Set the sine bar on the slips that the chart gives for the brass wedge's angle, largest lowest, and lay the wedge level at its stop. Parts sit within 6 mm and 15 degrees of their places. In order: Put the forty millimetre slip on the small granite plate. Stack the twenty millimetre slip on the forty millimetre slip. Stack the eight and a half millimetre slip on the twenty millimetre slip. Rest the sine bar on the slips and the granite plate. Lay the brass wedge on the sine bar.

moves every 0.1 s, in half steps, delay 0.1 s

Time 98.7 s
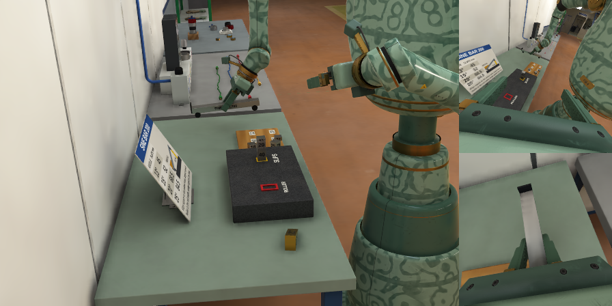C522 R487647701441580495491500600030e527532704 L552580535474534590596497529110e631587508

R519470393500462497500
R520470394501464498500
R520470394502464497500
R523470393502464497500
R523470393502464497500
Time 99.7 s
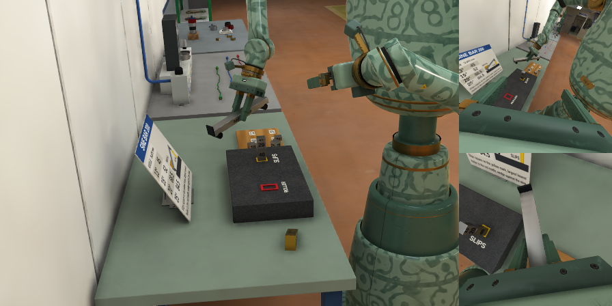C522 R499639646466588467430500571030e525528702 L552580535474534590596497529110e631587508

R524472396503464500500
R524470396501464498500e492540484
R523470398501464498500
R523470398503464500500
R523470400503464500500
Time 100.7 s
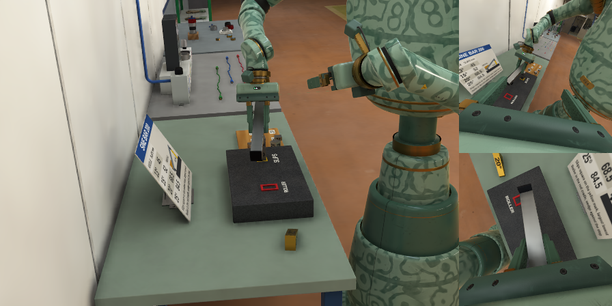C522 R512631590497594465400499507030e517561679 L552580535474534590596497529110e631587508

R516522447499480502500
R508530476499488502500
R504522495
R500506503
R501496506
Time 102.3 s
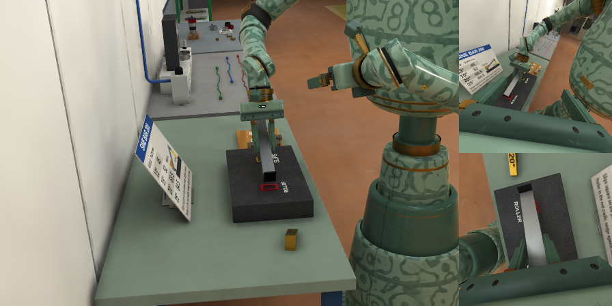C522 R514640583500594465400499496030e518568671 L552580535474533590596497529110e631587508

hold
hold
R502496501
R502506501
R503506502
R500500503
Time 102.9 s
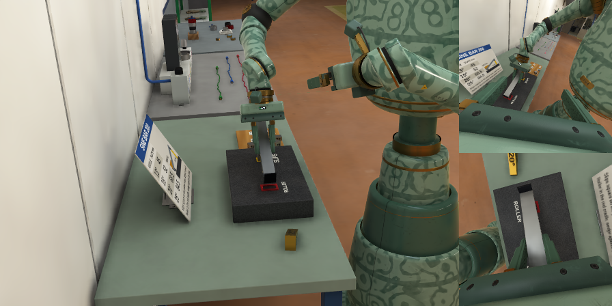C522 R514642583500594465400499496030e519569671 L552580535474533590596497529110e631587508

R500498503
R503498502
R503500502
R502498501
R500496503
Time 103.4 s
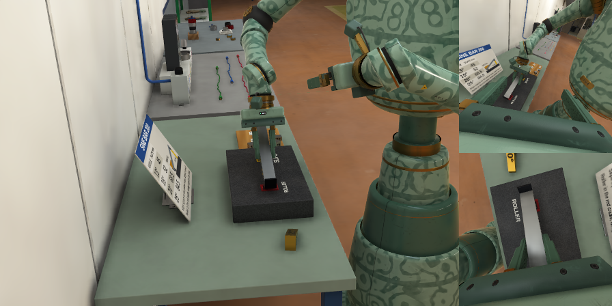C522 R514645583500594465400499496030e519570670 L552580535474533590596497529110e631587508

hold
hold
R502502501500500500514
R500498500
hold
R502498501
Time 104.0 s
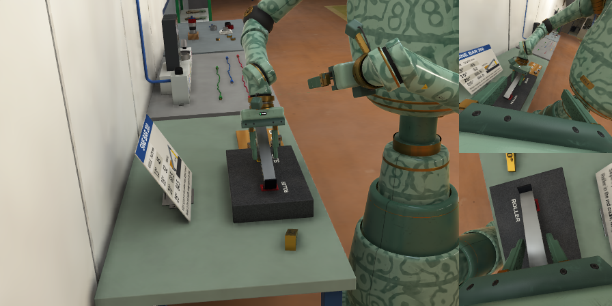C522 R514644583500594465400498496044e519570670 L553580535474533590596497529110e631587508

R504494505
R502486507
R503466502
R505450489
R513464455497502500500
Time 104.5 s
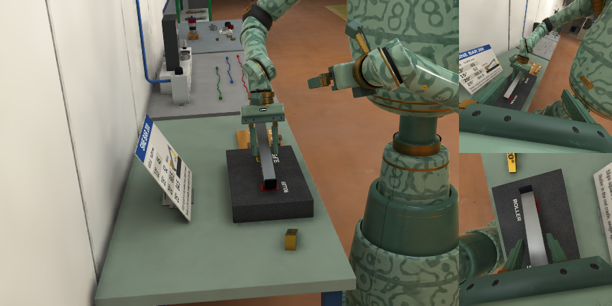C522 R515641583500594465400499496044e518568672 L552580535474533590596497529110e631587508

R518488421497504500500
R522508402496506499500
R519516400493508500500
R519520400492510501500
R520522401492512501500
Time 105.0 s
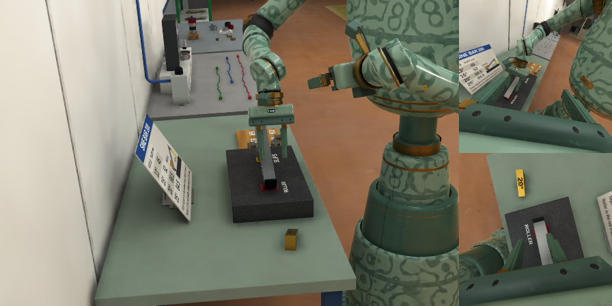C522 R519638564499592462400499500044e519575656 L552580535474533590596497529110e631587508

R520522401490512500500
R517522401489512502500
R516526403490514503500
R515532407490514503500e547522418
R510536421490510503500e546516427
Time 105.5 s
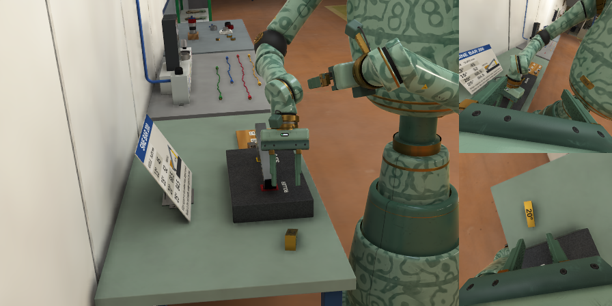C522 R524645537494589455401499512044e526583633 L552580535474534590596497529110e631587508

R506540438492508501500
R501534461494506501500
R499524482496504502500
R498512496
R499504502
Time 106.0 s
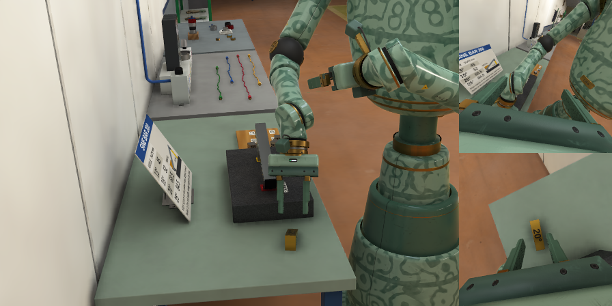C522 R525654522490586450402499518044e535585619 L552580535474533590596497529110e631587509

hold
R500500500
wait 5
R500500500
hold
R500500500
hold
hold
R500504497
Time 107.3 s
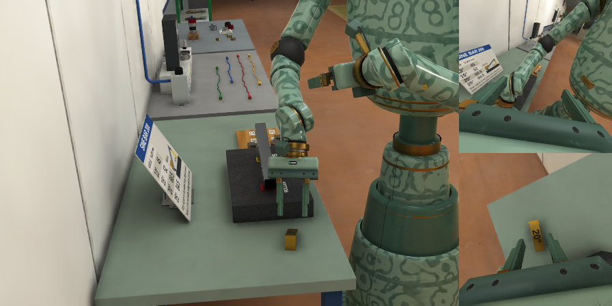C522 R525654523489586450402499518044e535585619 L552580535474533590596497529110e631587509

R498514493
R496528485
R495540479
R495540476500502500500
R495534479
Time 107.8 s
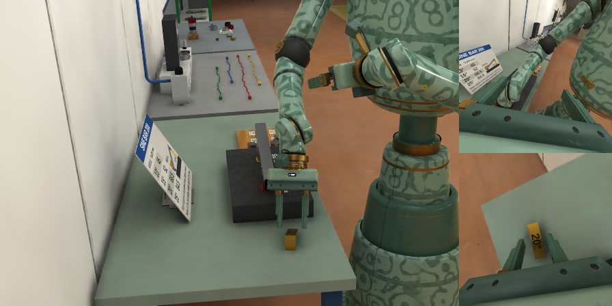C522 R524662518489586450402499519044e539584610 L552580535474534590596497529110e631587509

R498526486
R496516492
hold
hold
hold
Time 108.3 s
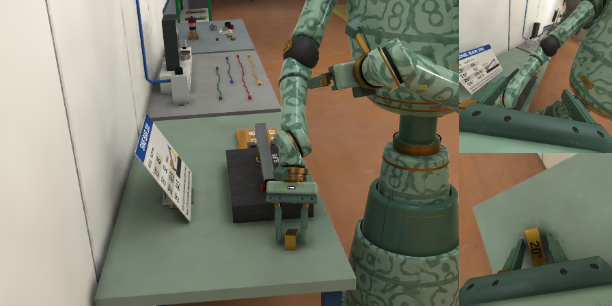C522 R523666516489586450402499519044e543582604 L552580535474533590596497529110e631587509

hold
R502500501500500500473
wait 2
R500498500
hold
R500490500
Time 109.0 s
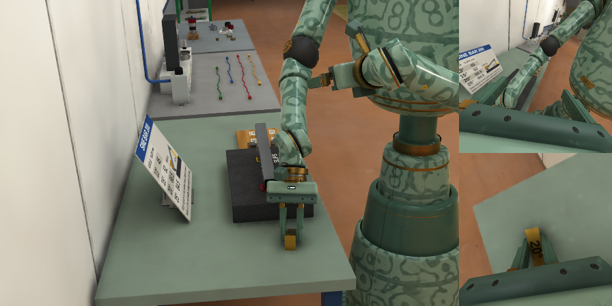C522 R523666516489586450402499519023e543582604 L552580535474533590596497529110e631587509

R500478500500500500490
R499458502
R499442512500498500500
R496428536504496498500
R491426560510494497500
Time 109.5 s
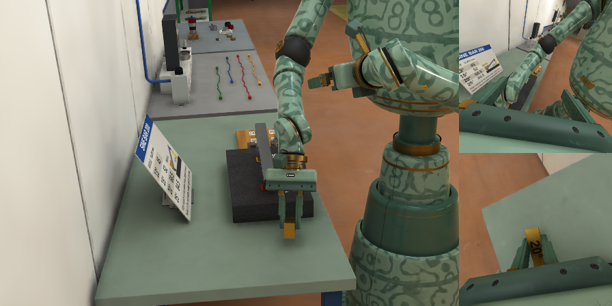C522 R523657518490587451402499518023e538583610 L552580535474533590596497529110e631587508

R486436581514488498500
R485448593520484497500
R484456600524484498500e456482564
R484460600527484497500
R485464603526484499500
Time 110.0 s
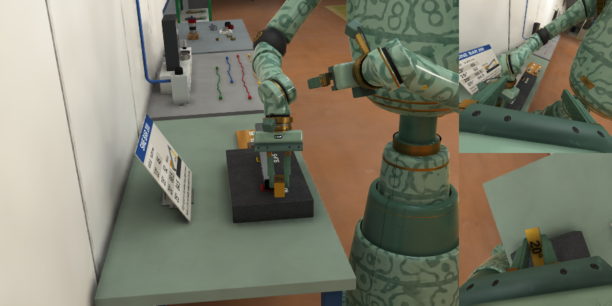C522 R519642544497595468400498506023e522579633 L552580535474533590596497529110e631587508

R483466599523484499500
R486482584518488499500
R490498565513492499500
R495510538
R499514514503498500500
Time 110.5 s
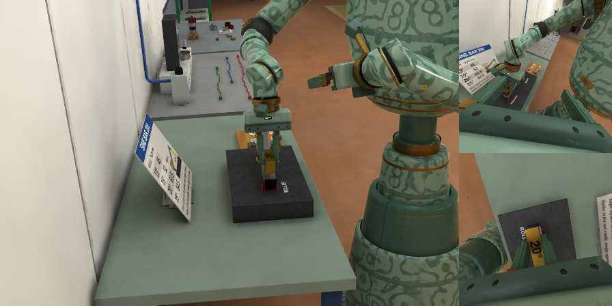C522 R515640563499598481400498497023e517574645 L552580535474533590596497529110e631587508

R500508503
hold
R500496500
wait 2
R501502498
R500508497
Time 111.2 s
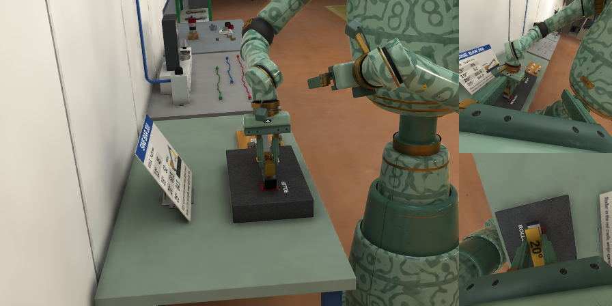C522 R515641563499598482400498496023e517575644 L552580535474533590596497529110e631587508

R500514497
R502514497
R502510497
R501504498
hold
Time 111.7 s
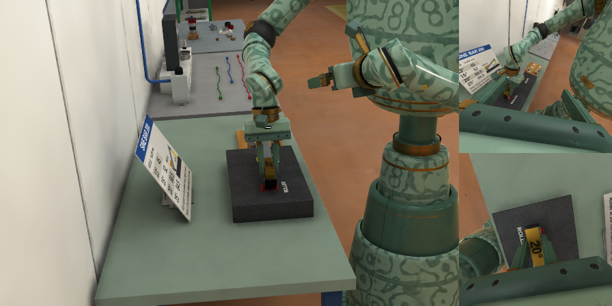C522 R515645562499598482400498496023e519576643 L552580535474533590596497529110e631587508

hold
hold
R500502503500500500535
R500500503
hold
R500496500
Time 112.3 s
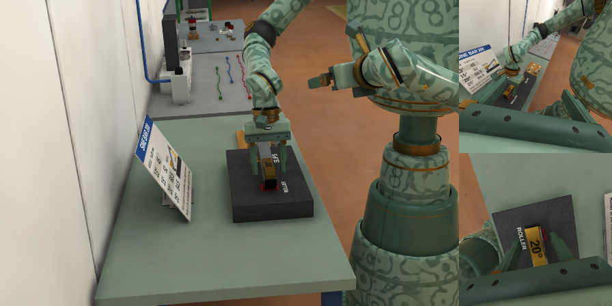C522 R515645562499598482400499496058e519576643 L552580535474533590596497529110e631587508

R500490500
R502482501
R505464506
R511446508
R526430509494500501500
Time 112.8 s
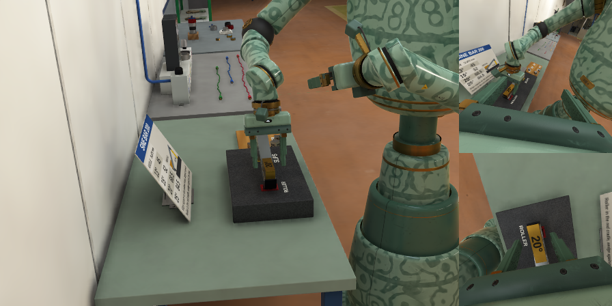C522 R516638563499598482400498496058e516574645 L552580535474533590596497529110e631587508

R542424506488500499500
R555424506484500498500e497492535
R560428502478500499500
R559440501477500498500
R552452500477500498500
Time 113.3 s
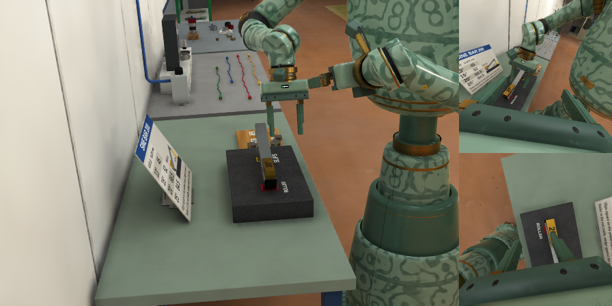C522 R530619564500594466400498497058e515571654 L553580535474533590596497529110e631587509

R534466500483500500500
R523478499488498499500
R511490498
R503496500498500499500
hold
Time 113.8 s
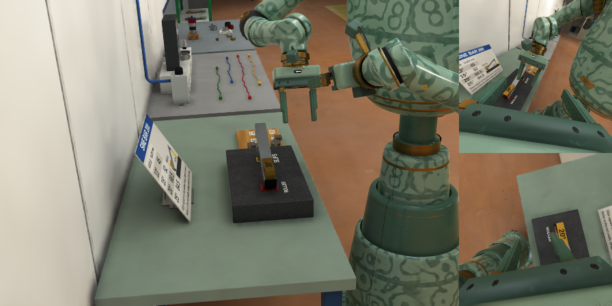C522 R535614564500590457400499496058e516571657 L552580535474533590596497529110e631587509

R500500500
hold
hold
hold
hold
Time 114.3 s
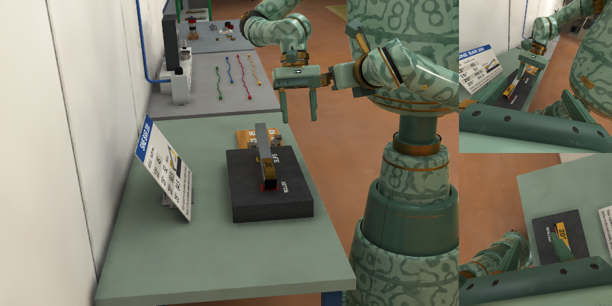C522 R535614564500590457400499496058e516571657 L552580535474533590596497529110e631587509

hold
hold
hold
hold
hold
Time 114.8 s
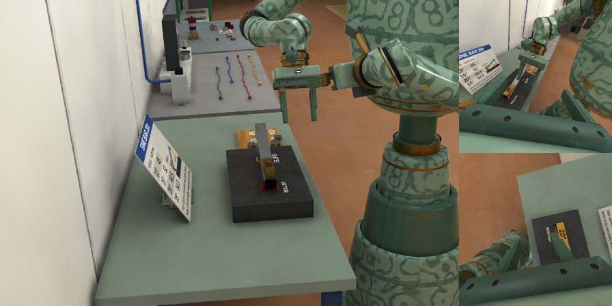C522 R535614564500590457400499496058e516571657 L552580535474533590596497529110e631587509

done
